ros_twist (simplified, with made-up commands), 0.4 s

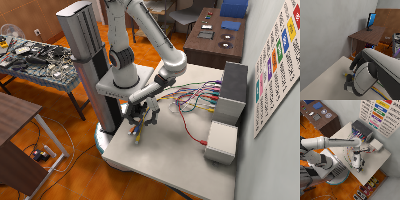R 337 -360 81, 16 -49 -85, -95 -30 -1, 7, tips 24 46 155, 25 88 157, 9 61 105, -14 57 94, -30 56 85. Base. Camera 557 -735 698, -29 62 -73, 93 37 -5

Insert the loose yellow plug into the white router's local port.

twist: {linear: {x: -0.038, y: -0.007, z: -0.125}, angular: {x: 0.00, y: 0.00, z: -0.21}}
gripper: {position: 0.007}
thumb: {thumb_x: 0.000, thumb_y: 0.000, thumb_z: 0.000}
index: {index_x: 0.000, index_y: 0.000, index_z: 0.000}
middle: {middle_x: 0.000, middle_y: 0.000, middle_z: 0.000}
ring: {ring_x: 0.000, ring_y: 0.000, ring_z: 0.000}
little: {little_x: 0.000, little_y: 0.000, little_z: 0.000}
cmd_vel: {linear: {x: 0.000, y: 0.000}, angular: {z: 0.000}}
